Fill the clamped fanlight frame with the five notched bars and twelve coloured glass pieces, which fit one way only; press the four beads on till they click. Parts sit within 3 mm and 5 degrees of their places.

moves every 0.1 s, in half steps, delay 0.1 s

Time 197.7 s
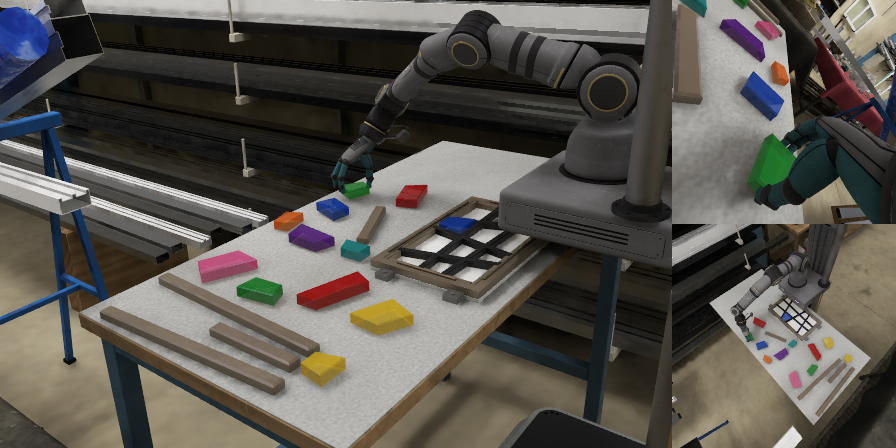C523 R507634629500600500407500464054t512505604i518571605m503572605e566547584

R509444461500474500500
R517460432500456500500
R526478397500434500500
R531490369500418500500
R536496352500406498500
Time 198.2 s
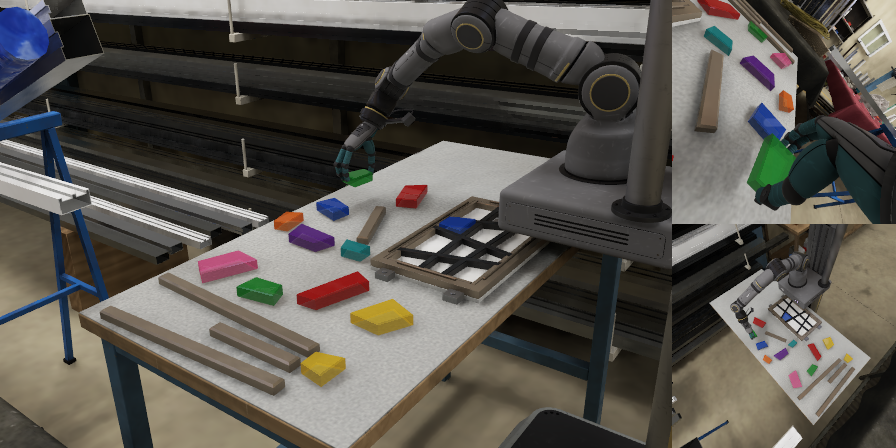C523 R510625616499600500421500439054t512505604i518571605m503571605e567538578

R537498346498402498500
R539498347498402498500t502514500
R539498347498402500500
R538498344498402500500
R538498344498400500500
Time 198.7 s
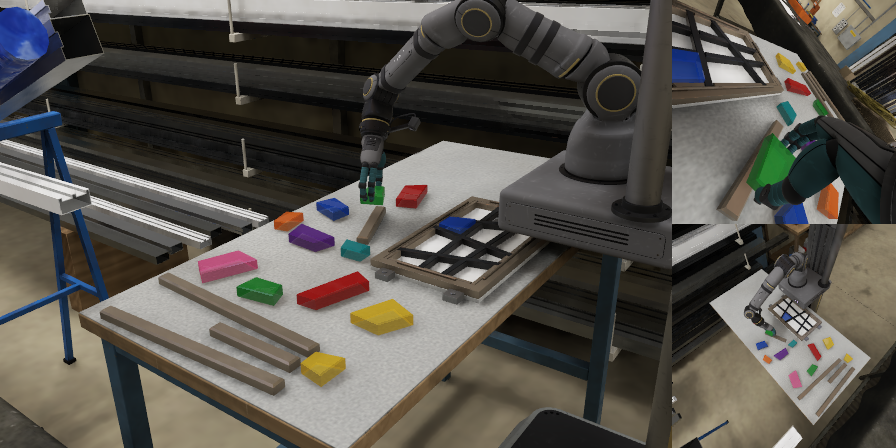C523 R517625587499600500473500404054t513505605i518571605m503571605e566533568

R538500344500400498500
R539500347500400498500
R539498347500402498500
R538498353498408498500
R532500376498422500500
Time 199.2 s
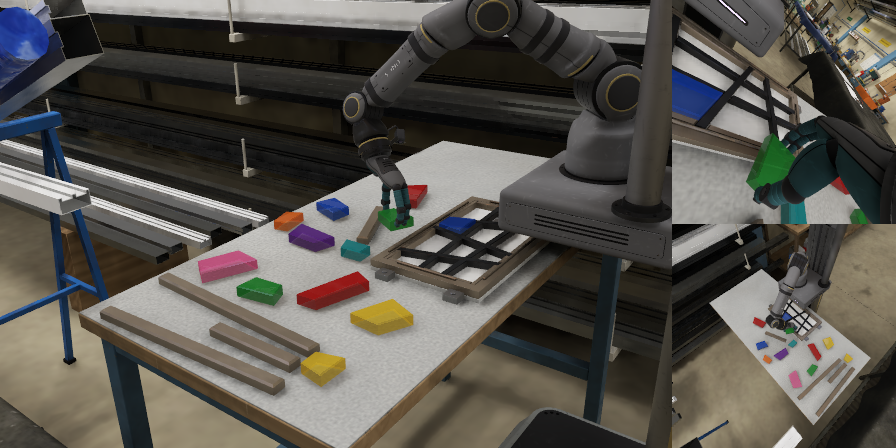C523 R525625554500600500545500411054t514505605i518571605m503571605e567530551

R525506403500438500500t499514499
R515512442500460500500
R508514469
R504512491
hold
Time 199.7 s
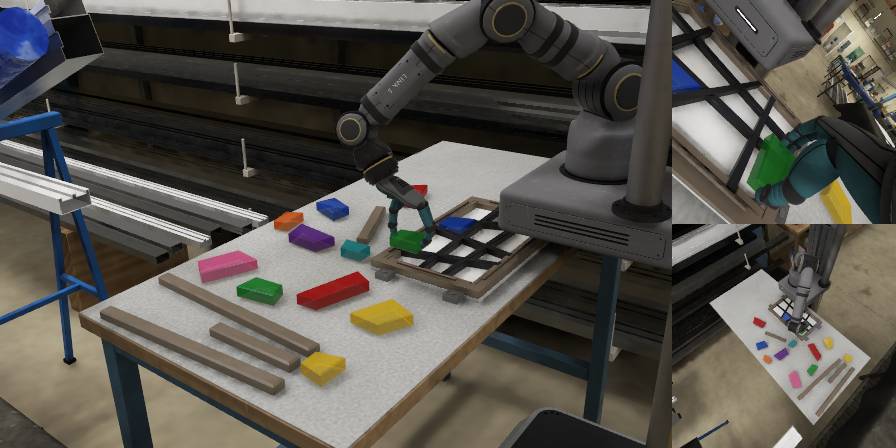C523 R530627534500600500578500438054t513505605i518571605m503571605e568531541

hold
hold
R501506504498498502500
R501512504496498501500
R501520504496498501500
R500520502
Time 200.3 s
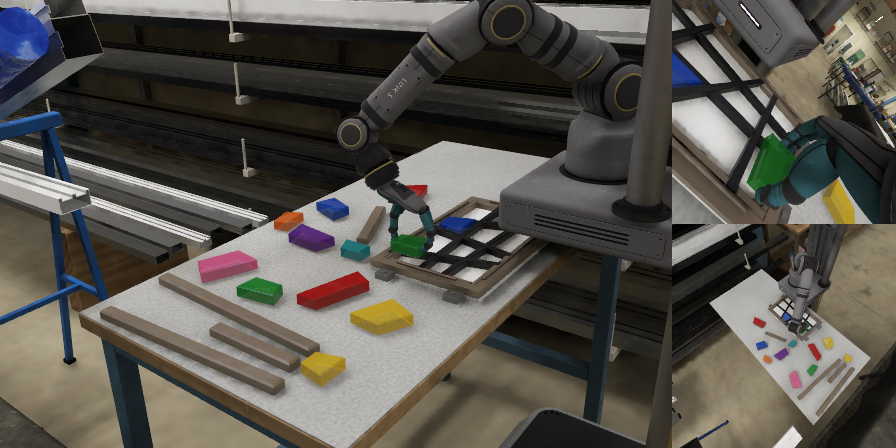C523 R530629534499600499579500438054t513505605i518571605m503571605e567532541

R500520502
R500516502
R502512502
R502510500
hold
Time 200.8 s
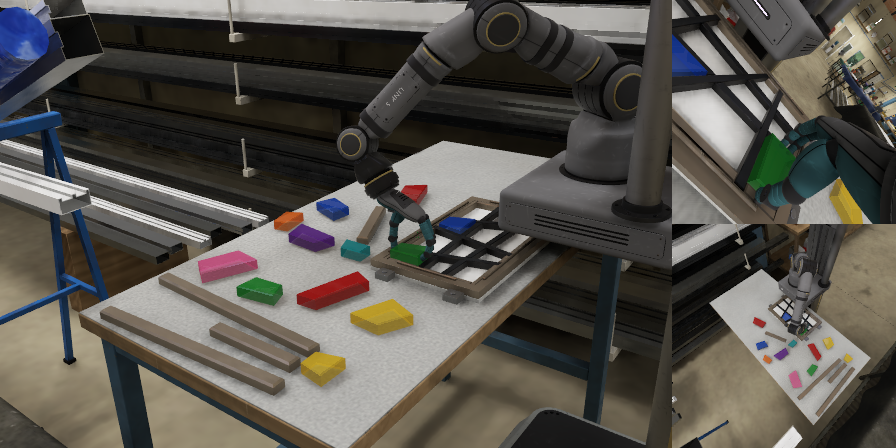C523 R530634534499600498579499439054t513505605i518571605m503571605e565535541

hold
hold
R500502502t501507500i500496500m500497500
R500500502t500501500i500500501m500499500
R500490502t500499500i500501500m500501500
R499476504500502502500t500499500i500502500m500502500
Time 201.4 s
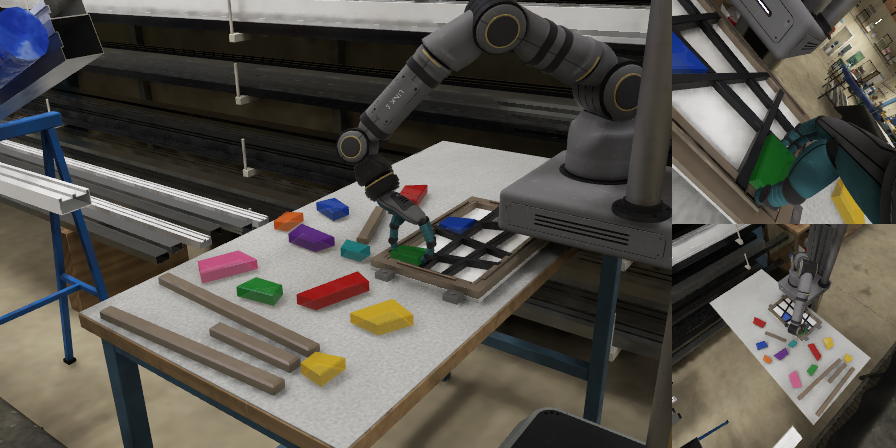C523 R530634534499600498579499439055t513503604i518572606m503572605e565535541

R495464513500510502500t500498500i500502499m500503500
R489460528500522500500t500496500i500505500m500505500
R473472556500542498500t500497500i500506500m500505500
R460484582500564498500m500504500
R447494606500582500500
